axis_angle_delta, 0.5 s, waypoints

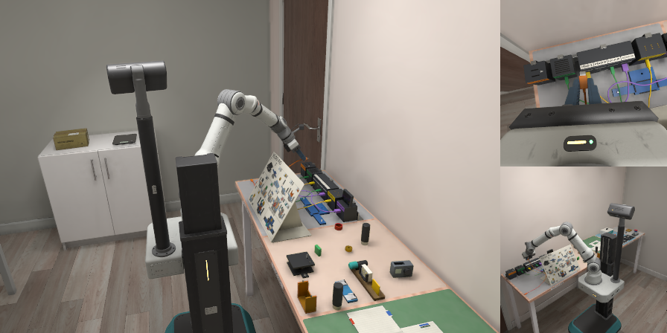R 381 -576 187, -8 -57 -82, -99 13 1, 14. Base. Camera -1306 58 900, 90 -19 -39, -22 -98 -3

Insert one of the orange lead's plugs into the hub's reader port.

position: -4.0 -1.4 -7.9; rotation: 0.75 -0.05 0.66 8.8; gripper: 0.0
